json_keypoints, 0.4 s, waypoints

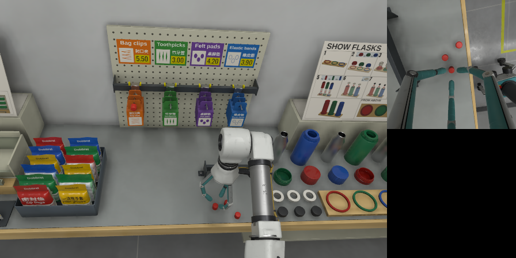R 472 -552 56, 0 0 -100, -66 76 0, 33, tips 0 -23 199, 20 11 200, -20 12 199. Base. Camera 0 -286 925, 66 -21 -72, -22 -97 9
{"arm": {"points": [471.8, -552.6, 175.7, 488.9, -572.3, 55.7, 454.3, -532.5, 55.8], "thumb": [0.0, -22.7, 199.4], "index": [19.9, 11.1, 199.8], "middle": [-19.8, 11.5, 199.1]}, "base": [0.0, 0.0, 0.000]}

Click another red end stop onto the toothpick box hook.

{"arm": {"points": [473.3, -552.3, 136.5, 490.7, -571.8, 16.4, 455.8, -532.3, 16.5], "thumb": [0.0, -22.0, 199.5], "middle": [-19.2, 11.3, 199.2]}, "base": [0.0, -0.1, 0.000]}
